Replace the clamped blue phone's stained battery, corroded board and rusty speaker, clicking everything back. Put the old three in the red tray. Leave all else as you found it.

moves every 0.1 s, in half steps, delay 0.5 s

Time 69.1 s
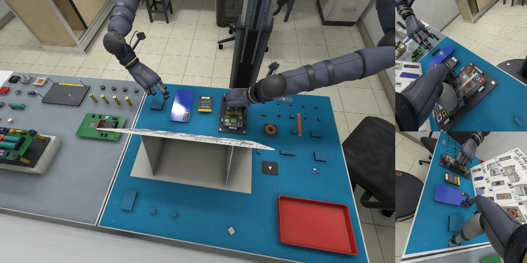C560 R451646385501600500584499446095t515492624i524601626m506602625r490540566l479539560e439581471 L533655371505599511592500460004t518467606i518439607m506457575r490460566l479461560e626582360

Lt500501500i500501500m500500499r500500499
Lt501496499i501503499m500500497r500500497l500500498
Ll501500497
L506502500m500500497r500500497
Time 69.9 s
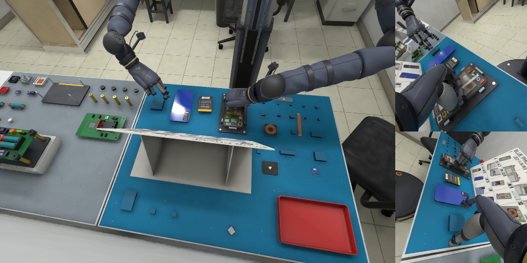C560 R451646385501600500584499446095t515492624i524601626m506602625r490540566l479539560e439581471 L532656371505599511592500460000t517464605i519446607m507457574r490460566l479461559e626582360

hold
Li500503498m500499498r500499499
L500496500m500499498l500499499
L500492500i500502499
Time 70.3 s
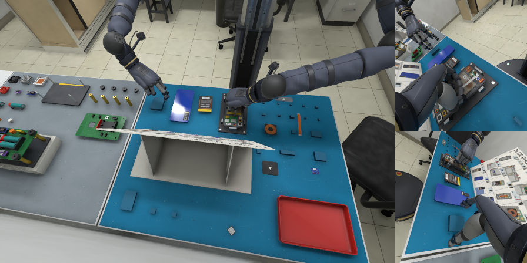C560 R451646385501600500584499446095t515492624i524601626m506602625r490540566l479539560e439581471 L533655371505599511592500460000t518462606i520447607m507456570r490460562l479460556e626582360

L500488500t500498499m500500501r499499500l500499500
L500484500r499499501l500500501
L500482500m500501503r500500502l500501502
L501482501t500499500
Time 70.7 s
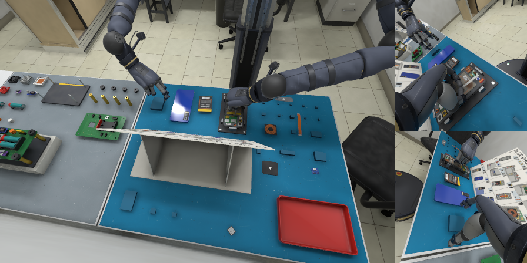C560 R451646385501600500584499446095t515492624i524601626m506602625r490540566l479539560e439580471 L533655371505599511592500460000t518462606i519447607m507456567r490460559l479460554e626582360

L501486501i500501500m500500503r500500502l501501502
hold
L500498500
Li500501499r500500501l500500501
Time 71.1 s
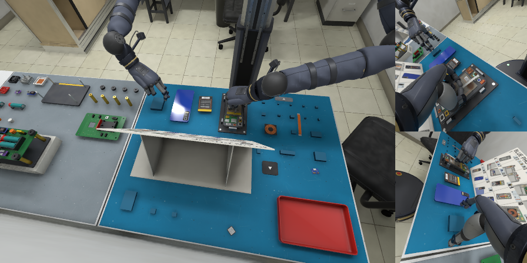C560 R451646385501600500584499446095t515492624i524601626m506602625r490540566l479539560e439580471 L533653371505599511592500460000t517462606i519447607m507456566r490459559l478459553e627581359

Lm500500501
hold
hold
L514488500500498500500
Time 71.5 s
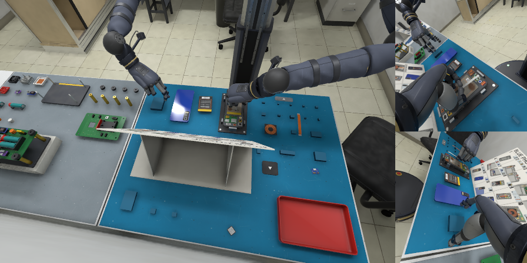C560 R451646385501600500584499446095t515492624i524601626m506602625r490540566l479539560e439581471 L533650371505599511592500460000t517462606i519447608m507456569r490459562l479460556e628580358

L530480499501496501500
L552484497501494504500
L569494500501494507500
L575500500501492507500e575470523
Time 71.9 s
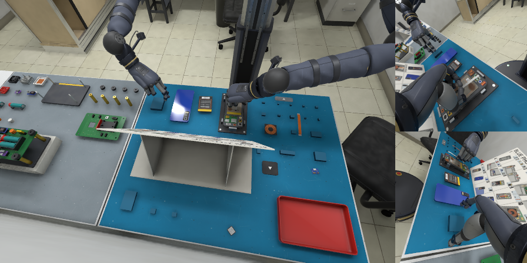C560 R451646385501600500584499446095t515492624i524601626m506602625r490540566l479539560e439581471 L533650371505599511592500460000t517462606i519447608m507456570r490459562l479460557e627580358

L574506499503492506500
L559526498503492506500
L544548499501494504500
L523558500500496503500
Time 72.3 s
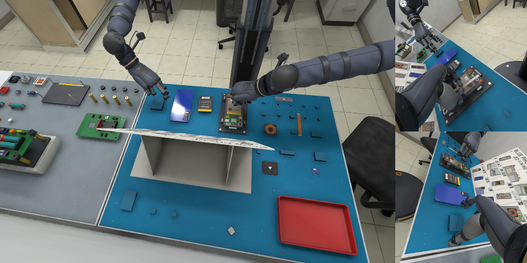C560 R451646385501600500584499446095t515492624i524601626m506602625r490540566l479539560e439581471 L539647371503599512593501463000t517462606i519447608m507456570r490459562l479460557e635578360

L507556499
L500546500
L500532500
L500516500
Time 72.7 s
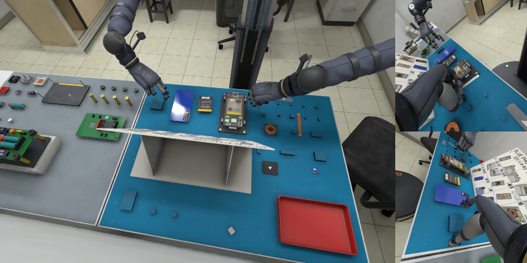C560 R452646385501600500584499446095t515492624i524601626m506602625r490540566l479539560e439580471 L554649371498599513595506469000t517462606i519447608m507456570r490459562l479460557e649573365

hold
hold
hold
L500500500
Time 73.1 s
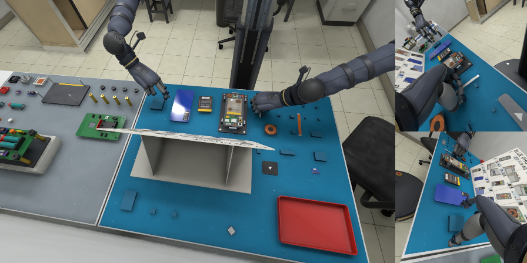C560 R451646385501600500584499446095t515492624i524601626m506602625r490540566l479539560e439580471 L557661370496599513595508470000t517462606i519447608m507456570r490459562l479460557e649577368

hold
hold
hold
hold
Lt500499500i500501500
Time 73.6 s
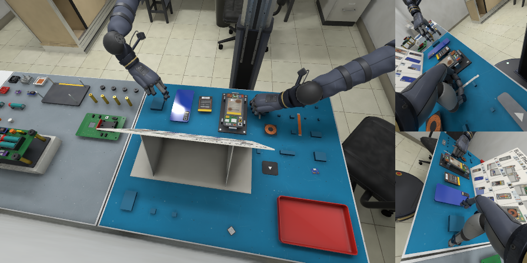C560 R451646385501600500584499446095t515492624i524601626m506602625r490540566l479539560e439580471 L557662370496599513595508470000t517462606i519447607m507456570r490459562l479460557e648577369

Lt500501500i500499500
Lt500502500i500498500
Lt500504500i500496500
Lt500505500i499495500
Li499492500m500500501r500500501l500500501
Li499493500m500500502r500500502l500500502
Lt500502501i499496500
L500498500m499500503r500500502
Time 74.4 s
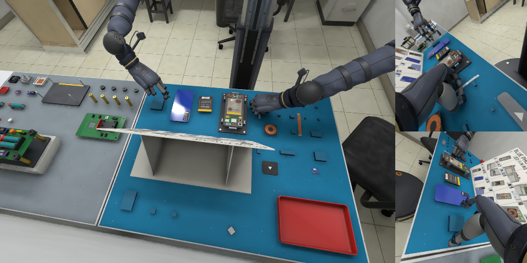C560 R451646385501600500584499446095t515492624i524601626m506602625r490540566l479539560e439580471 L557662370496599513595508470000t517463606i519446607m507456570r490459562l479460557e648577369

L500494500t500502501i500501500l501500501
L500488500r500501501
L500482500r500501501
L500484500t500499500l500501501
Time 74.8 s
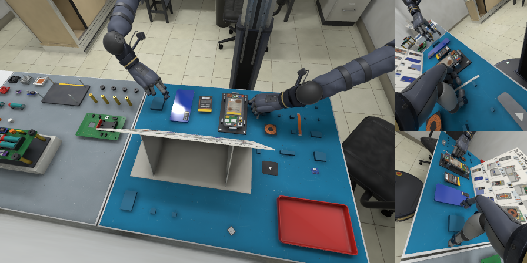C560 R451646385501600500584499446095t515492624i524601626m506602625r490540566l479539560e439580471 L557662370496599513595508470005t517467606i518438607m507456571r490459563l478460557e648577369

Lt500499500
L501500499
hold
L500498500t500503500i500497500
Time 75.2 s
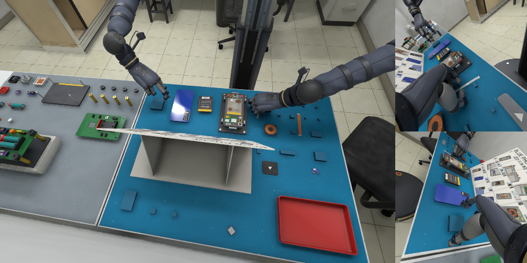C560 R451646385501600500584499446095t515492624i524601626m506602625r490540566l479539560e439580471 L557660370496599513595508470007t517469607i518437608m506456574r490459565l479460559e648577368

L500478500t499512500i498489500
L497454500t498517504i497481505
L473444501499496499500t497514505
L442446503497488494500t498510504
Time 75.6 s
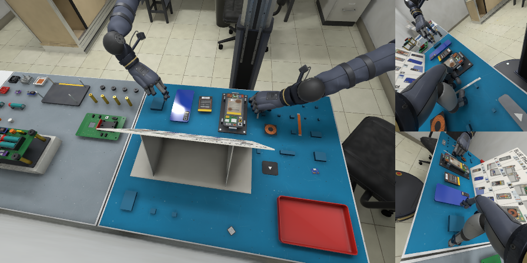C560 R451646385501600500584499446095t515492624i524601626m506602625r490540566l479539560e439580471 L557659370496599513595508470006t517468607i518437608m506456574r490460566l479461560e649576368

L412464504495484491500
L400486502493484493500t500503501
L426498501496488496500
hold
